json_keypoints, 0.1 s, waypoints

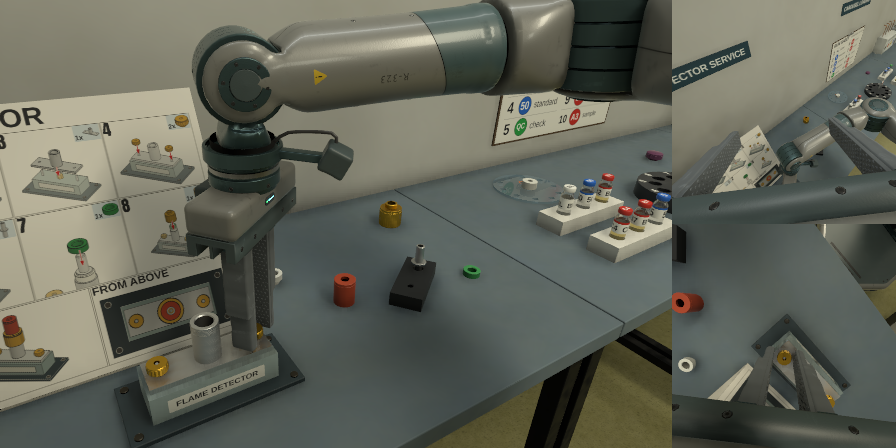R 624 -32 62, 0 0 -100, -59 81 0, 29. L 555 40 589, 60 -58 -55, -67 -74 6, 128. Camera 238 143 402, 72 -52 -46, -57 -82 3
{"right": {"points": [623.7, -32.5, 181.8, 638.1, -52.1, 61.8, 609.3, -12.8, 61.8]}, "left": {"points": [483.3, 109.5, 655.7, 506.0, -15.0, 593.6, 604.6, 95.1, 585.4]}}

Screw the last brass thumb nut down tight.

{"right": {"points": [623.7, -32.4, 182.3, 630.3, -39.9, 62.3, 617.1, -25.0, 62.3]}, "left": {"points": [483.1, 108.8, 655.7, 505.9, -15.6, 593.5, 604.5, 94.4, 585.5]}}
